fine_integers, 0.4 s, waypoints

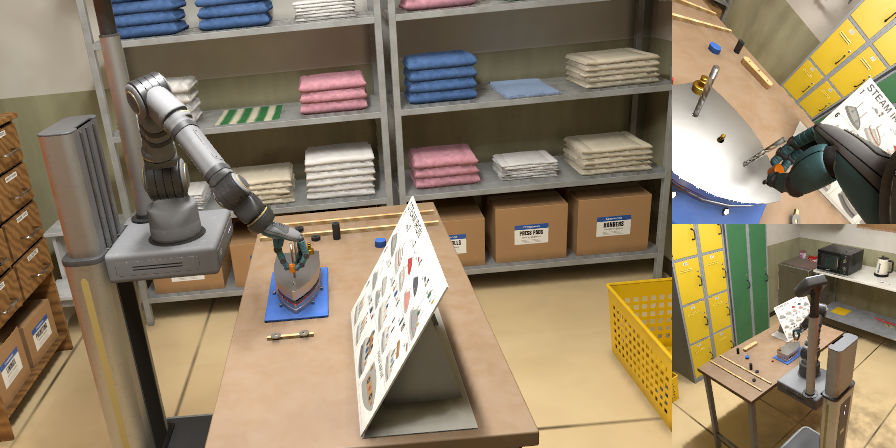R 379 -276 110, 0 0 -100, 100 -1 0, 8, tips 13 28 105, 21 47 105, 6 50 105. Base. Camera 519 -1642 728, -2 93 -36, 100 -1 -9
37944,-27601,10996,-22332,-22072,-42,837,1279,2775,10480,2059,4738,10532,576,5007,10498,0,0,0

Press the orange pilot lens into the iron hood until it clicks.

38009,-28469,8508,-22333,-22071,-43,0,1422,4040,10020,1869,4059,10333,519,4392,10294,-1,9,-1
